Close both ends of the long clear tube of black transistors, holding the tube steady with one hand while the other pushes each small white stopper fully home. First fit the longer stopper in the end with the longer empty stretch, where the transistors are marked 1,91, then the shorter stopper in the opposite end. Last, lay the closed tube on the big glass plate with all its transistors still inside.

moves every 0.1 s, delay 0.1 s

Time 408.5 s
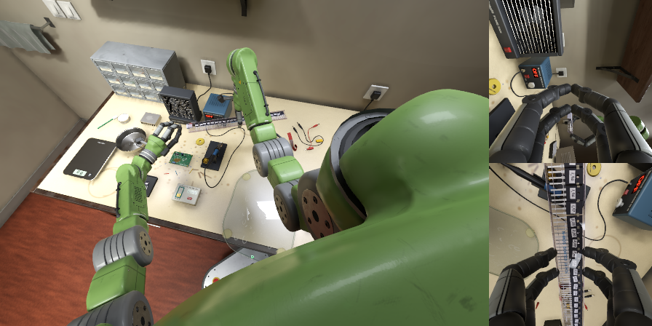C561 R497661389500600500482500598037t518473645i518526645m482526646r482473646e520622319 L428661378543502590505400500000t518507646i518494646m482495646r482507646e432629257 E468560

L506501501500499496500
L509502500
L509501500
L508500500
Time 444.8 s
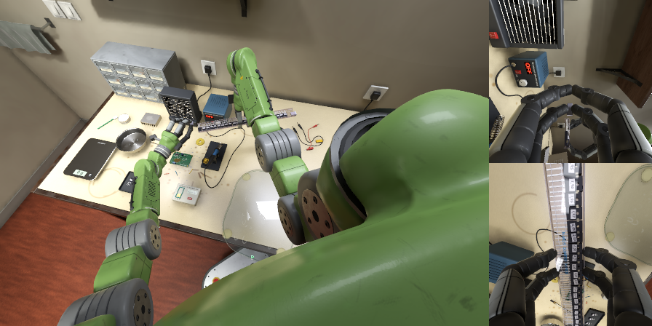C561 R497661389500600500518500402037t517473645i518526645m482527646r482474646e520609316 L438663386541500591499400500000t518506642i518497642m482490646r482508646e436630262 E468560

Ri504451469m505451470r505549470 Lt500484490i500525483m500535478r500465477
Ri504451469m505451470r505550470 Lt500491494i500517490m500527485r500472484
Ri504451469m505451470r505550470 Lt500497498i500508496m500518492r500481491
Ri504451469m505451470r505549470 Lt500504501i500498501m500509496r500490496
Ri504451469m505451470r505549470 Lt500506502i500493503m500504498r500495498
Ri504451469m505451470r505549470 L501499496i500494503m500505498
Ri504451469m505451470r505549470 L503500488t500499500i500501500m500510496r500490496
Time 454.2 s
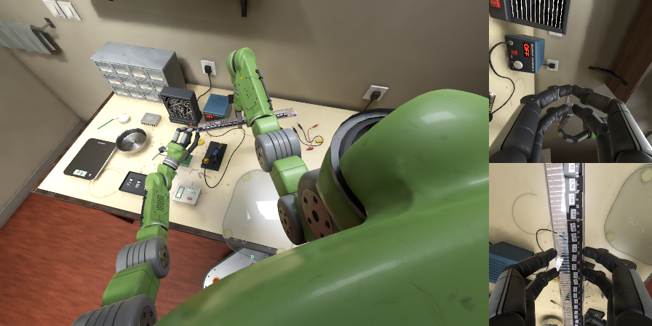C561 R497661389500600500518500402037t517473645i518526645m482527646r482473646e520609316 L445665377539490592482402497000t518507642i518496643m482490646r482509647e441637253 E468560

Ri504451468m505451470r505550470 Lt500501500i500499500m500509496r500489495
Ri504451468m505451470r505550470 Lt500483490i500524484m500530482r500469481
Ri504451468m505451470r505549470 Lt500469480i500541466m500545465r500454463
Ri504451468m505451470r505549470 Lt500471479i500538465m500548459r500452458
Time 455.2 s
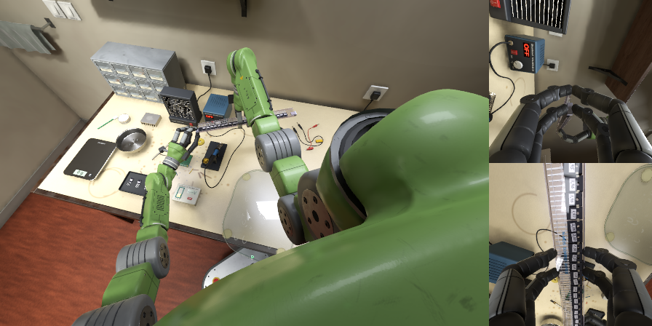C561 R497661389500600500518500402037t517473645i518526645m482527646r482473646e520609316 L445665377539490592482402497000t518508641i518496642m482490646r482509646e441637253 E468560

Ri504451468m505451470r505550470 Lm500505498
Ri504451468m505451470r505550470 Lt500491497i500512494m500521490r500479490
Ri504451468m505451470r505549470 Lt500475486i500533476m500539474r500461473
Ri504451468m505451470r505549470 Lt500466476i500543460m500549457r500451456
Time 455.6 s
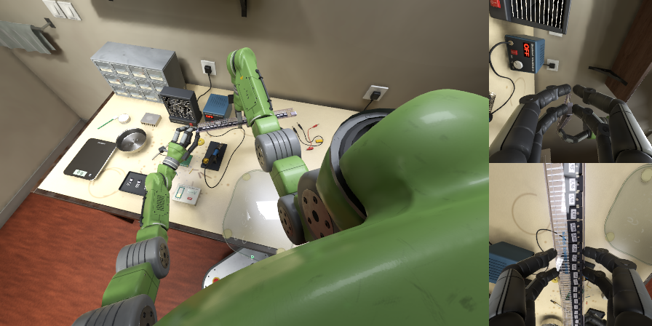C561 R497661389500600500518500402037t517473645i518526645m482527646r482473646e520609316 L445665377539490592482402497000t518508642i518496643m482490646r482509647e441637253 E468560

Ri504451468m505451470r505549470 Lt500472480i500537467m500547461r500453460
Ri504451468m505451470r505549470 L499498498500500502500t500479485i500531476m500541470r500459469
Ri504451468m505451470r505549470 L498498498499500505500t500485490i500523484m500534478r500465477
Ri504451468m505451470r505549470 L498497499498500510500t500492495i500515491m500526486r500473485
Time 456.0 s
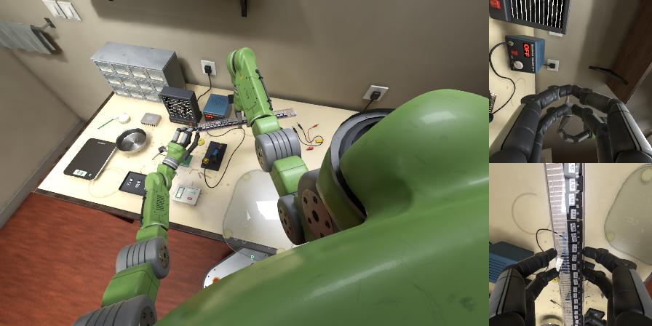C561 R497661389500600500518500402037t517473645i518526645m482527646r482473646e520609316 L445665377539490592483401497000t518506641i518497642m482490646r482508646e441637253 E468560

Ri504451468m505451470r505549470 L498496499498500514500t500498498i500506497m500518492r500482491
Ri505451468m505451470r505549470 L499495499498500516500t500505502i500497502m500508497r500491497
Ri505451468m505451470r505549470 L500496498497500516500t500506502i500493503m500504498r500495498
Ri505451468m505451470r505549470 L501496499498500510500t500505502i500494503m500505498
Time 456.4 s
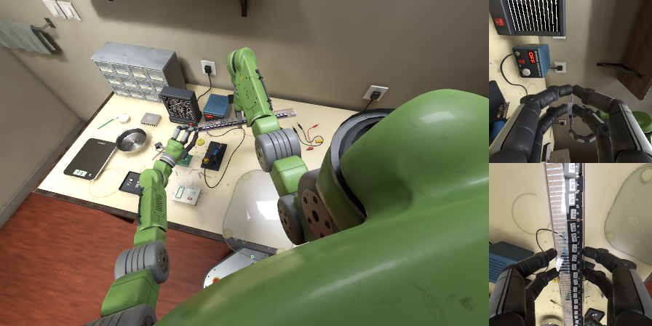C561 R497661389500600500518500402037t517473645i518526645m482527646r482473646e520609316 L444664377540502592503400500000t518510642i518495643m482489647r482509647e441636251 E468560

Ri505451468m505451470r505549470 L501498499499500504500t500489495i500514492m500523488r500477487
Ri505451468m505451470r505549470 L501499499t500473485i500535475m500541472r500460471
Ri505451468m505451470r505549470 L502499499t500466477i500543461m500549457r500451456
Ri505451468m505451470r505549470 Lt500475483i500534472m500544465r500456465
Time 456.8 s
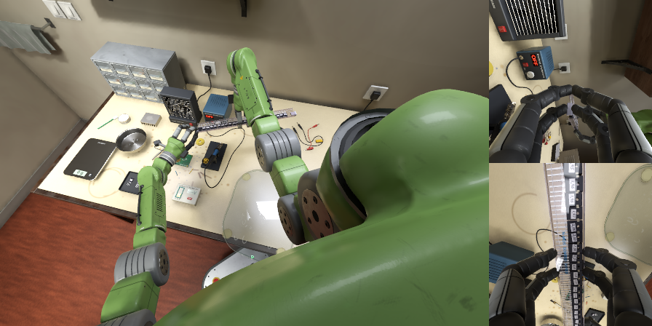C561 R497661389500600500518500402037t517473645i518526645m482527646r482473646e520609316 L445664378540506592510401502000t518506641i518497642m482490646r482508646e442636250 E468560

Ri505451468m505451470r505549470 Lt500482488i500528480m500538474r500462473
Ri505451468m505451470r505549470 Lt500488493i500520488m500530483r500470482
Ri505451468m505451470r505549470 Lt500495497i500511494m500522489r500478489
Ri505451468m505451470r505549470 Lt500501500i500502500m500513495r500487495
Ri505451468m505451470r505549470 Lt500507503i500493504m500505499r500495499
Ri505451468m505451470r505549470 Lt500506502r500495498
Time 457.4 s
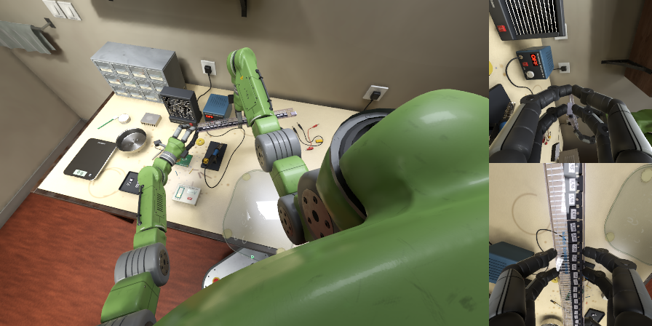C561 R497661389500600500518500402037t517473645i518526645m482527646r482473646e520609316 L445663378540506592510400502000t518508642i518496642m482489646r482509646e442636250 E468560

Ri505451468m505451470r505550470 Li500495502
Ri505451468m505451470r505550470 L500498498t500485493i500520488m500527485r500473485
Ri505451468m505451470r505549470 L501497498t500470482i500539469m500543468r500457467
Ri505451468m505451470r505549470 L501496499t500467477i500542461m500549457r500451456
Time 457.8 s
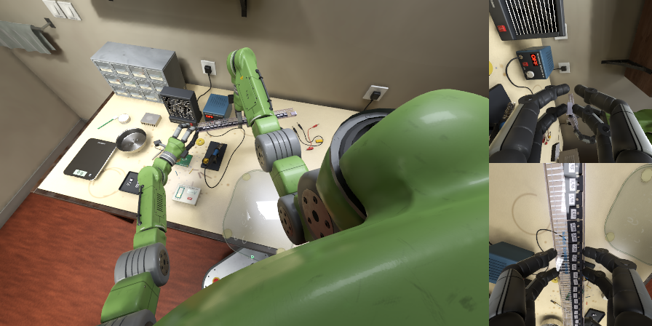C561 R497661389500600500518500402037t517473645i518526645m482527646r482473646e520609316 L445663377540506592510400502000t518507642i518497642m482489646r482508646e442636249 E468560

Ri505451468m505451470r505549470 Lt500476484i500533474m500543467r500457466
Ri505451468m505451470r505549470 L500497499500500499500t500482489i500526482m500535477r500465476
Ri505451468m505451471r505549471 L500498498501500498500t500489494i500518489m500527485r500473484
Ri505451468m505451471r505549471 L500498498501500496500t500495497i500509495m500519491r500481490
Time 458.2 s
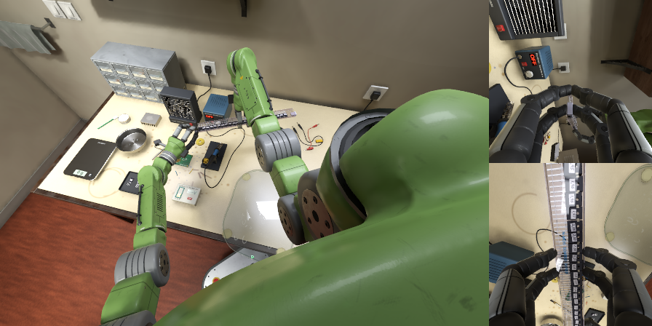C561 R497661389500600500518500402037t517473645i518526645m482527646r482473646e520609316 L445663378540506592509400502000t518506641i518497642m482492645r482506645e442636249 E468560

Ri505451468m505451471r505549471 L500499499501500495500t500502501i500500501m500510497r500490496
Ri505451468m505451471r505549471 L501500499501500494500t500507502i500494503m500503499r500497499
Ri505451468m505451471r505549471 L502501499501500494500t500506502i500494503
Ri505451468m505451471r505549471
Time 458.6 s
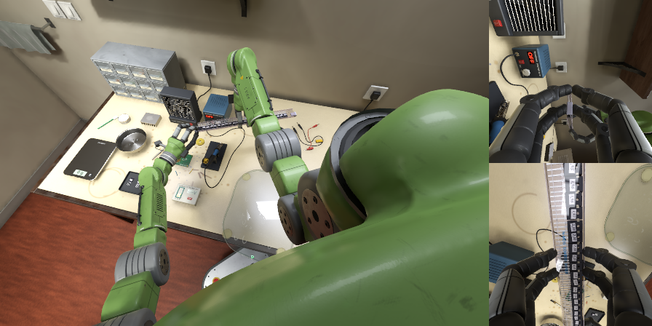C561 R497661389500600500518500402037t517473645i518526645m482527646r482473646e520609316 L445663377540502592503400501000t518509643i518494643m482490646r482507646e442636250 E468560

Ri505451468m505451471r505549471 L501499499t500485493i500520488m500526486r500475485
Ri505451468m505451471r505549471 Lt500470482i500538470m500542469r500459468
Ri505451468m505451471r505549471 Lt500467477i500542462m500548459r500453458
Ri505451468m505451471r505549471 Lt500476484i500533474m500541468r500459467
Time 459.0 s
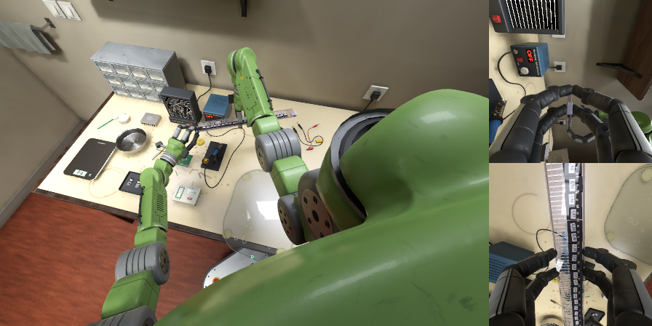C561 R497661389500600500518500402037t517473645i518526645m482527646r482473646e521609316 L445663378540500592500400500000t518507642i518497642m482492645r482507645e442636250 E468560

Ri505451468m505451471r505549471 Lt500482489i500526482m500534477r500465476
Ri505451468m505451471r505549471 Lt500489494i500518490m500527485r500473484
Ri505451468m505451471r505549471 Lt500495498i500509496m500519491r500481491
Ri505451468m505451471r505549471 L499500498t500502501i500500501m500509496r500490496
Ri505451468m505451471r505549471 L498501498t500506502i500493503m500503499r500497499
Ri505451468m505451471r505549471 L496501498500500501500i500494503
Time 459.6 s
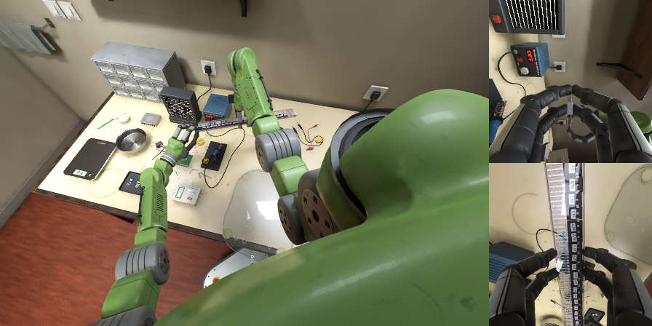C561 R497661389500600500518500402037t517473645i518526645m482527646r482473646e521609316 L445663377540500592500400500000t518508643i518496643m482491646r482507646e442636250 E468560

Ri505451468m505451471r505549471 L494500498500500503500t500504501
Ri505451468m505451471r505549471 L492497497499500508500t500496498i500506497m500511495r500489495
Ri505451468m505451471r505549471 L492494497498500513500t500491497i500512495m500514494r500486493
Ri505451468m505451471r505549471 L491491496497500518500t500492498i500510496m500512495r500488494
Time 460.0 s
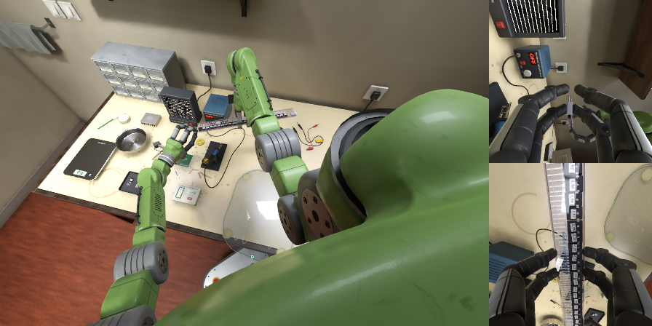C561 R497661389500600500518500402037t517473645i518526645m482527646r482473646e520609316 L443663377540503591505400501005t518512644i518491645m482490646r482508646e441636250 E468560

Ri505451468m505451471r505549471 L492488495496500521500t500496500i500505499m500511496r500490495
Ri505451468m505451471r505549471 L494486493496500522500t500502502i500498502m500504499r500496499
Ri505451468m505451471r505549471 L496485492496500523500
Ri505451468m505451471r505549471 L498484492496500523500t500501501r500496499
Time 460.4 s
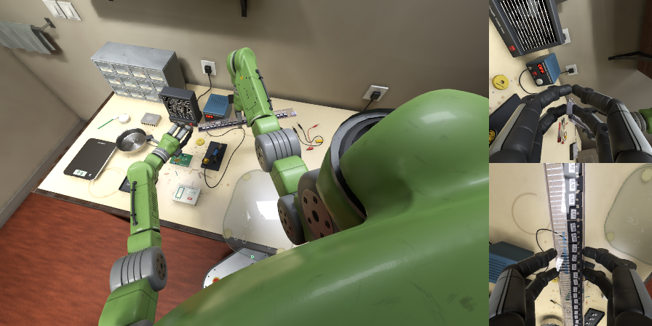C561 R497661389500600500518500402037t517473645i518526645m482527646r482473646e520609316 L440659375536521591536407507000t518509644i518494645m482490646r482508646e442633245 E468560

Ri505451468m505451471r505549471 L498484493496499522500t500498499i500503499m500507497r500493497
Ri505451468m505451471r505549471 L498487494496499519500t500496499i500505498m500508496r500491496
Ri505451468m505451471r505549471 L498491495497500515500t500496499i500505498r500492496
Ri505451468m505451471r505549471 L499494496m500508497
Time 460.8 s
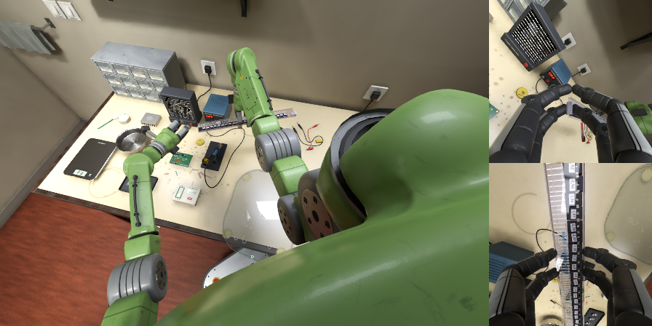C561 R497661389500600500518500402037t517473645i518526645m482527646r482473646e520609316 L439654373528535589560421512000t518508644i518495645m482490646r482508646e444630243 E468560

Ri505451468m505451471r505549471 Lt500499501i500501500m500504499r500496499
Ri505451468m505451471r505549471 L500500499500500500500r500496499
Ri505451468m505451471r505549471 Lt500499500i500501500
Ri505451468m505451471r505549471
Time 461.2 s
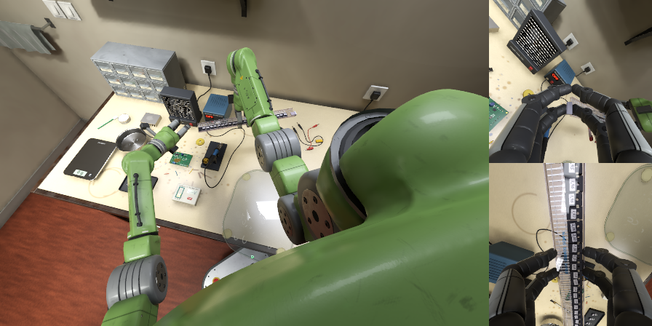C561 R497661389500600500518500402037t517473645i518526645m482527646r482473646e520609316 L438653372526538589565425513000t518508646i518494645m482490646r482508646e444629242 E468560

Ri505451468m505451471r505549471 L500499498t500497499i500505498m500507497r500493497
Ri505451468m505451471r505549471 L498501497500500502500t500496499m500508497r500492497
R500498498500500501500i505451468m505451471r505549471 L490508496499500506500t500499499i500502499m500504498r500496498
R500497498500500502500i505451468m505451471r505549471 L481516495498500511500
R501497499500500504500i505451468m505451471r505549471 L470525493497500516500
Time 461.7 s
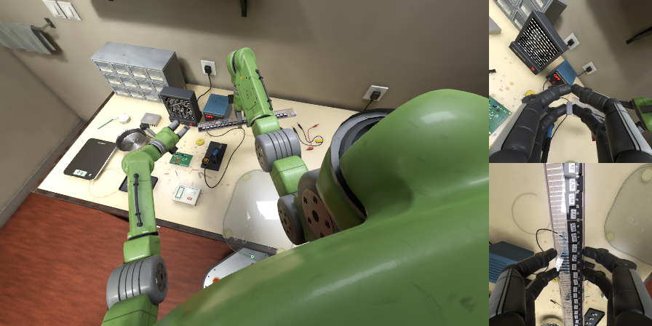C561 R497661389499600500518500402037t517473645i518526645m482527646r482473646e520609316 L437655372524539589568428514000t518507645i518494645m482490646r482508646e444629242 E468560

R501496499500500505500i505451468m505451471r505549471 L463532492496501520500
R501496499499500506500i505451468m505451471r505549471 L461534491496501522500t500498500
R501495499499500507500i505451468m505451471r505549471 L460535491496500522500
R501496499499500507500i505451468m505451471r505549471 L460535491496500523500
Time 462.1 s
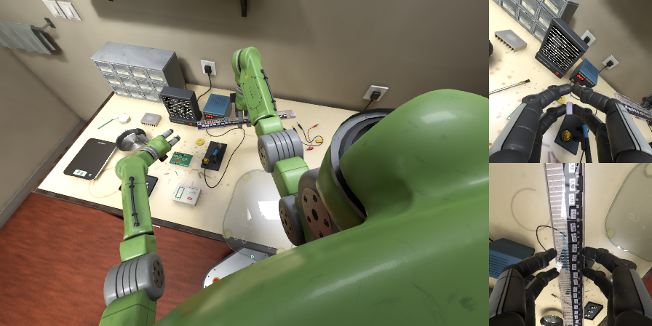C561 R497660389493600499518500402037t517473645i518526645m482527646r482473646e522609316 L423667369514549586584449516000t518508645i518494645m482490646r482508646e442631243 E468560

R501496498499500507500i505451468m505451471r505549471 L461535491496500522500
R501496498498500508500i505451468m505451471r505549471 L464538491497500521500i500503499
R501495499498500508500i505451468m505451471r505549471 L469540491497500519500
R501495499499500508500i505451468m505451471r505549471 L477540492497499515500t500498499
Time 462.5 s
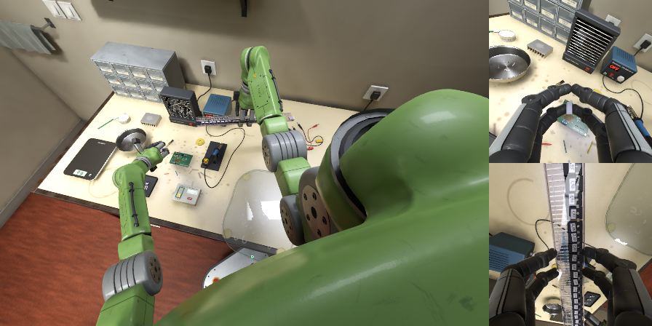C561 R497659389482598497518500402037t517473645i518526645m482527646r482473646e525610316 L406683366498556583596478517000t518508646i518494645m482490646r482508646e439633245 E468560

R500496499499500507500i505451468m505451471r505549471 L484536494498499511500
R501496498499500507500i505451468m505451471r505549471 L491530495499500508500t500498500
R501496498499500507500i505451468m505451471r505549471 L494523496499500505500
R501496498499500506500i505451468m505451471r505549471 L496519496499499504500
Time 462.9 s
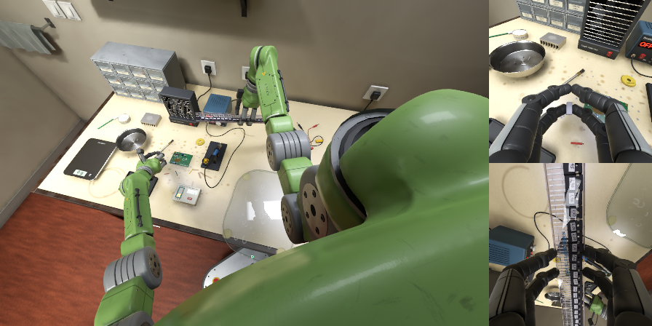C561 R497658389472596495518500402037t517473645i518526645m482527646r482473646e528610317 L398698363488557581598495517000t518507646i518494646m482490646r482508646e437636247 E468560

R501497499499500505500i505451468m505451471r505549471 L497515497500499503500t500498499
R500497499499500504500i505451468m505451471r505549471 L498508498500500502500
R500498499500500503500i505451468m505451471r505549471 L499502498
Ri505451468m505451471r505549471
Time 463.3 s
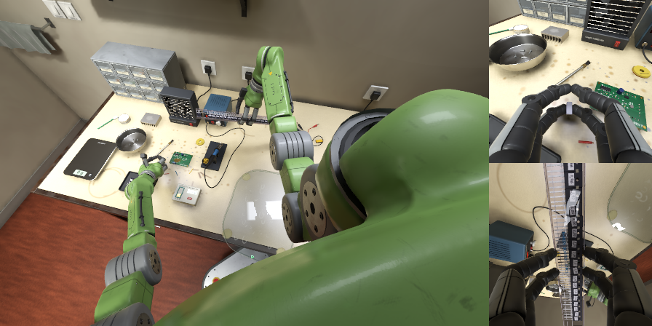C561 R497657389464593493518500402037t517473645i518526645m482527646r482473646e529611317 L397705363485557581598500518000t518507646i518494646m482490646r482508646e436637248 E468560

Ri505451468m505451471r505549471
R500498498i505451468m505451471r505549471
Ri505451468m505451471r505549471
Ri505451468m505451471r505549471
Ri505451468m505451471r505549471
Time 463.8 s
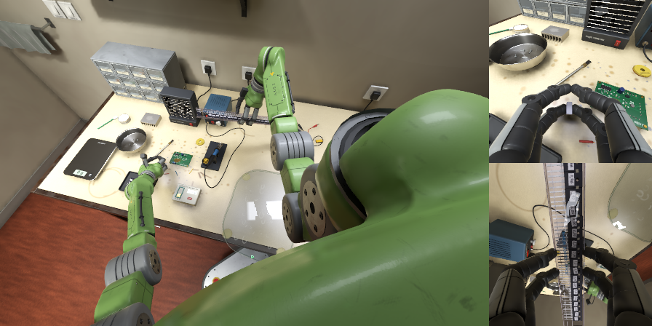C561 R497657389463593494518500402037t517473645i518526645m482527646r482473646e530611317 L397705363485558580598500518000t518507646i518494646m482490646r482508646e436637248 E468560

Ri505451468m505451471r505549471 L500499500
Ri505451468m505451471r505549471
Ri505451468m505451471r505549471
Ri505451468m505451471r505549471
Ri505451468m505451471r505549471
Ri505451468m505451471r505549471
Ri505451468m505451471r505549471 L500501499
R500498498500500501500i505451468m505451471r505549471 L500503499
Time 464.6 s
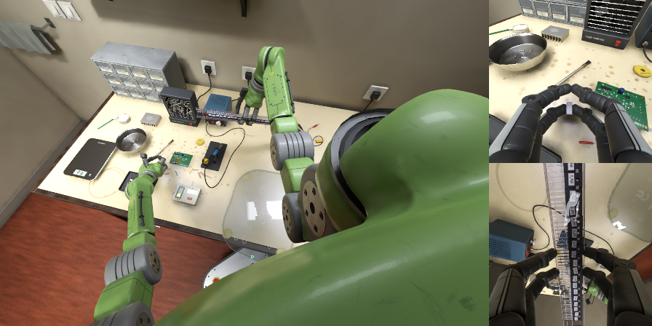C561 R497657389463593494518500402037t517473645i518526645m482527646r482473646e530611317 L397705363485557581598500518000t518507646i518494646m482490646r482508646e436637249 E468560

R500497498499500503500i505451468m505451471r505549471 L500505499
R501497499499500504500i505451468m505451471r505549471 L500506498
R501496499499500505500i505451468m505451471r505549471 L500505498
R501496499499500506500i505451468m505451471r505549471 L500505498
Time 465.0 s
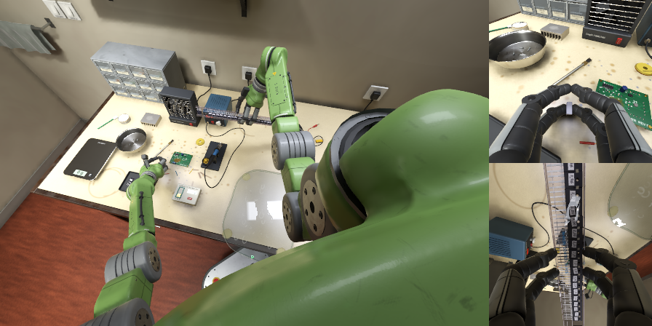C561 R497657389459591492518500402037t517473645i518526645m482527646r482473646e531611317 L397707363485557581598500518000t518507646i518494646m482490646r482508646e436637250 E468560

R501496498499500507500i505451468m505451471r505549471 L500505499
R500496498499500508500i505451468m505451471r505549471 L500505499
R500496498499500508500i505451468m505451471r505549471 L500503499
R501496499499500507500i505451468m505451471r505549471e505507504
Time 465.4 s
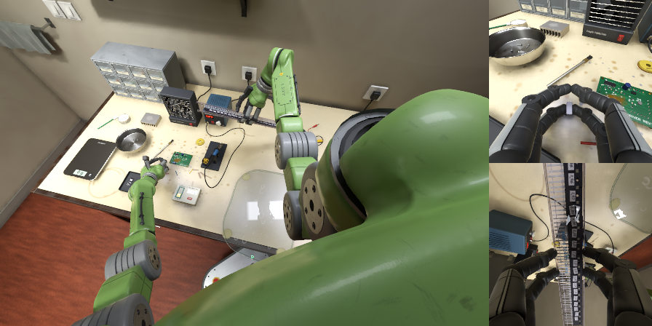C561 R497655389450586491518500402037t517473645i518526645m482527646r482473646e533612318 L397710363485557581598500518000t518507646i518494646m482490646r482508646e435637251 E468560

R500497499499500506500i505451468m505451471r505549471e504511504 Lt500499500i500502499m500503499r500497499
R500497499499500505500i505451468m505451471r505549471e503513504 Lt500503500i500497500m500499500r500502500e499499502
R500497499499500504500i505451468m505451471r505549471 Lt500507501i500492501m500496501r500506501
R500498498500500503500i505451468m505451471r505549471e502509503 Lt500508501i500491501m500495501r500507501
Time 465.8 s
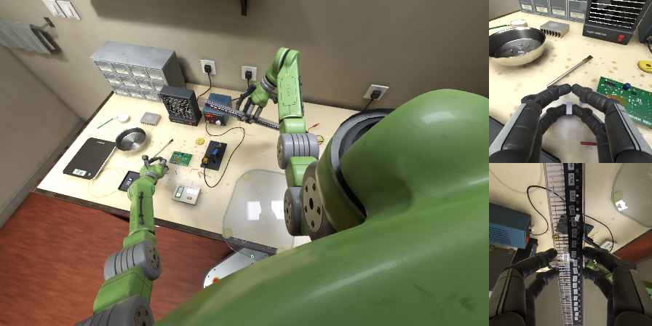C561 R497653389442581489518500402037t517473645i518526645m482527646r482473646e535615319 L396709363485557581598500518003t518510646i518491646m482489646r482509646e435636251 E468560

Ri505451468m505451471r505549471e501508502 Lm500494501r500508501
Ri505451468m505451471r506549471 Lr500508501
R500497499500500500500i505451468m505451471r506549471 Lm500494501r500507501
Ri505451468m505451471r506549471 Lr500506501
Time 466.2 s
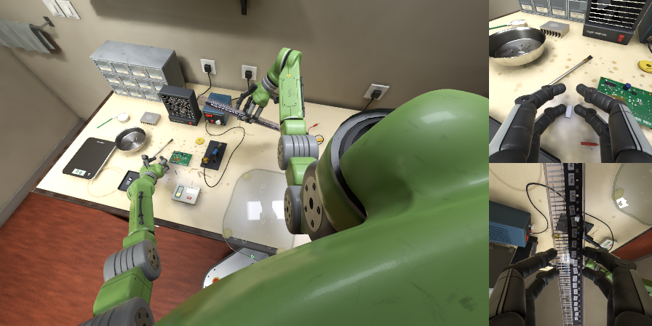C561 R497652389441580489518500402037t517473645i518526645m482527646r482473646e535617319 L396708363485557581598500518015t518516647i518485647m482486646r482515646e435636251 E468560

Ri505451468m505451471r506549471
R499500499500500498500i505451468m505451471r506549471 L501500498
R499500499501500496500i505451468m505451471r506549471 L501498498
R499501499502500492500i505451468m505451471r506549471 Lr500502501
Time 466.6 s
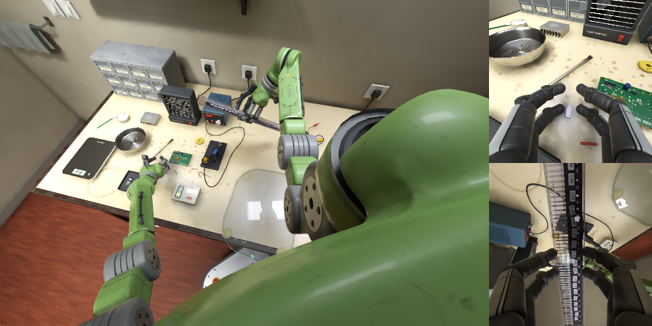C561 R497652389442581489518500402037t517473645i518526645m482527646r482473646e535616320 L396708363485557581598500518015t518516647i518485647m482483647r482518646e435636250 E468560

R499502498502500489500i505451468m505451471r506549471 L500498498m500500501r500500501
R498503498502500487500i505451468m506451471r506549471 Lm500502500r500498500
R498503497502500485500i505451468m506451471r506549471 Lr500497500
R498504498503500484500i505451468m506451471r506549471 L500498499
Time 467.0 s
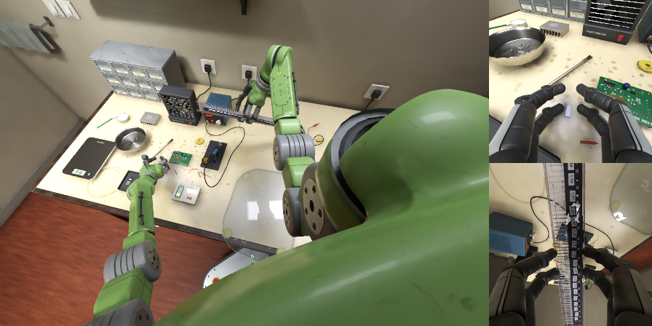C561 R497655389458591492518500402037t517473645i518526645m482527646r482473646e531615319 L397708363485558580598500518015t518516647i518485647m482483647r482518647e436636250 E468560

R498504498503500484500i505451468m506451471r506549471
R498505498503500484500i505451468m506451471r506549471
R499504498503500484500i505451468m506451471r506549471
R499504498503500485500i505451468m506451471r506549471
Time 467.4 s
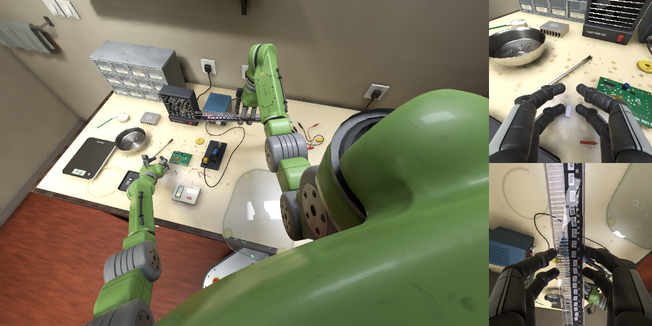C561 R497657389477597496518500402037t517473645i518526645m482527646r482473646e527614318 L397707363485558580598500518015t518516647i518485647m482484647r482516647e436636250 E468560

R499504499502500487500i505451468m506451471r506549471
R499503499502500489500i505451468m506451471r506549471
R499501499502500492500i505451468m506451471r506549471
R499500498501500495500i505451468m506451471r506549471
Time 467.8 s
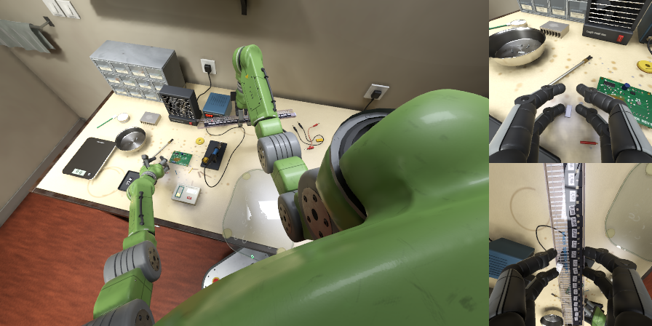C561 R497659389495600499518500402037t517473645i518526645m482527646r482473646e522613317 L397707363485558580598500518015t518516647i518485647m482484647r482516647e436636250 E468560

Ri505451468m506451471r506549471
Ri505451468m506451471r506549471
Ri505451468m506451471r506549471
Ri505451468m506451471r506549471
Ri505451468m506451471r506549471 L500499498500503500500
